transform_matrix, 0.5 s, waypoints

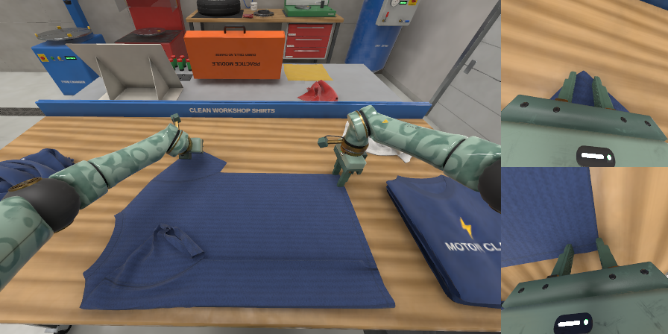R 600 -293 834, -1 0 -100, 100 0 -1, 43. L 741 217 838, 68 0 -73, 0 -100 0, 31. Base. Head 0 46. Camera 162 0 1334, 70 0 -72, 0 -100 0
right matrix: 0.002 1.000 -0.014 0.600 1.000 -0.002 0.004 -0.293 0.004 -0.014 -1.000 0.834; gripper: 0.043
left matrix: 0.733 -0.001 0.680 0.741 0.001 -1.000 -0.002 0.217 0.680 0.002 -0.733 0.838; gripper: 0.031
base: 0.000 0.000 0.000
head: 0.000 0.799

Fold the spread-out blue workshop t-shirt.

right matrix: 0.001 1.000 -0.022 0.596 1.000 -0.002 -0.006 -0.293 -0.006 -0.022 -1.000 0.831; gripper: 0.028
left matrix: 0.737 -0.001 0.676 0.741 -0.001 -1.000 -0.001 0.216 0.676 0.000 -0.737 0.834; gripper: 0.020
